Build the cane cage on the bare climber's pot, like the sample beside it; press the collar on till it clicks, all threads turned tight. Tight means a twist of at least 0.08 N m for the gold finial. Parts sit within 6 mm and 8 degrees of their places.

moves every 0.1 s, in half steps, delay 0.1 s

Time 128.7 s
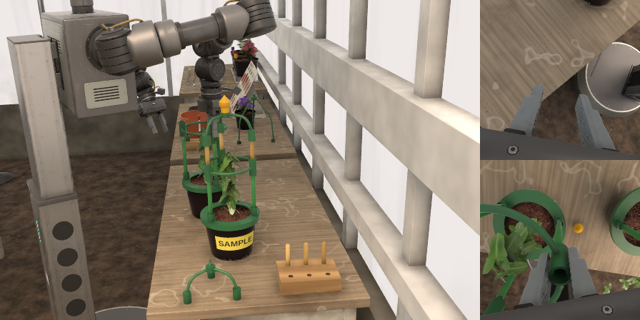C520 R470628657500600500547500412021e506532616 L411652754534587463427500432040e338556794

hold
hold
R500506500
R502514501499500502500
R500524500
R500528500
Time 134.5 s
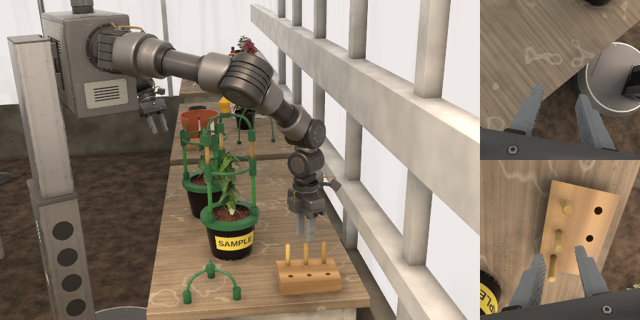C520 R535674563500600500547500412036e498560539 L411652754534587463427500432040e338555794

R502516501
R503532503501500498500
R503546503
R501548503
R500542500
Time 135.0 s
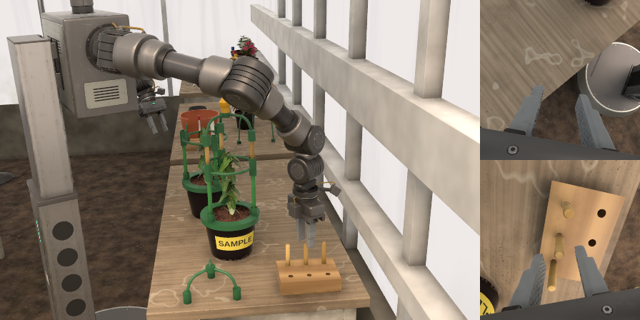C520 R535679564500600500547500412036e499564541 L411652754534587463427500432040e338556794

R498532499500500500464
R500520500
R500510500
R500504500
hold
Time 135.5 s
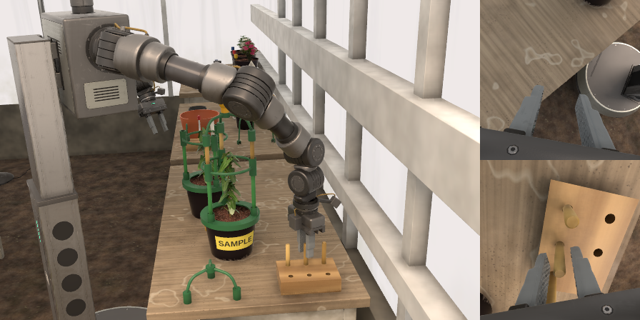C520 R535686564500600500547500412019e500569545 L411652754534587463427500432040e338555794

hold
hold
hold
R500476500
R500450500
R501420509
